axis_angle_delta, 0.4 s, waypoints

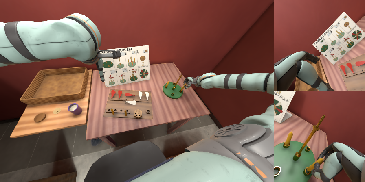R 420 -548 89, 11 13 -99, 87 -50 3, 3, tips 15 27 91, 15 48 92, 6 37 56. L 468 -2 335, 0 0 -100, -100 0 0, 81, tips 13 10 103, 18 -89 104, 3 -90 105. Camera 129 -31 606, 55 -24 -80, -35 -94 4

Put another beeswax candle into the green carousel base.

right position: 0.0 -0.1 -0.4; rotation: -0.87 0.38 -0.32 1.5; gripper: 0.0; thumb: 0.0 0.3 -0.1; index: 0.0 -0.3 -0.2; middle: 0.0 0.0 0.0
left position: 0.0 0.0 0.0
